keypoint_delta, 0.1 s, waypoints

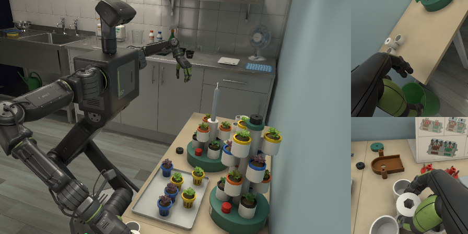R -86 667 542, 40 85 35, 66 0 -75, 39, tips 15 19 124, 24 72 125, 6 72 125, -10 41 58, -21 40 53. L 71 520 1624, 0 100 0, -66 0 75, 62, tips 15 -9 125, 24 -85 125, 6 -85 125, -10 -40 66, -21 -39 59. Base. Camera 734, 2 44 90, 100 -6 0

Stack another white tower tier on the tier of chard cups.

R501480501507501487489501509t502520496i499489498m500490497r499501498l500501499 L501500500496501504502501497t500501500i500499500m501500500r500500500l499500500 B500500500
